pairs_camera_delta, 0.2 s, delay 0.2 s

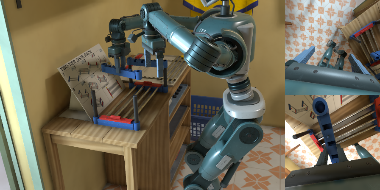R -103 -122 1582, 5 90 43, 58 -37 73, 27. L 43 -98 1238, 6 91 42, -34 -38 86, 110. Base. Camera 784, -5 -91 -42

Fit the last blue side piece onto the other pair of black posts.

R: position x=+0 y=+26 z=-37 rotation rx=-0.6 ry=-11.9 rz=-5.2 grip=-9 | L: position x=+0 y=+0 z=+0
